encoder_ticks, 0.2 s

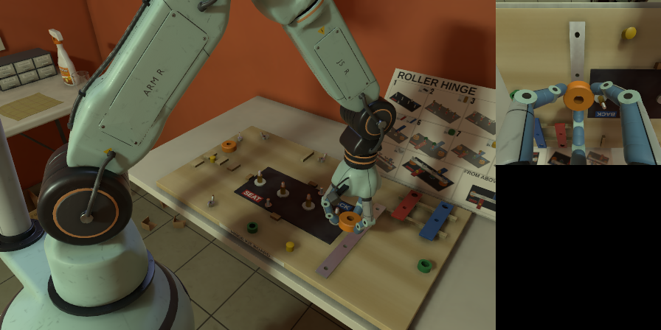R joints 30 28 110 6 35 -93, 384 -239 98, 0 -1 -100, 53 85 -1, 42, tips 0 -28 146, 25 14 146, -25 15 146. Torso joints 279. Base. Camera -188 -453 650, 62 54 -57, 64 -77 -4
2394,2366,3304,2112,2446,991,42,0,-28,146,25,14,146,-25,15,146,279,0,0,2048

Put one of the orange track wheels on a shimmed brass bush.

2328,2382,3270,2103,2460,1064,27,0,-16,142,9,5,140,-9,5,140,279,0,0,2048
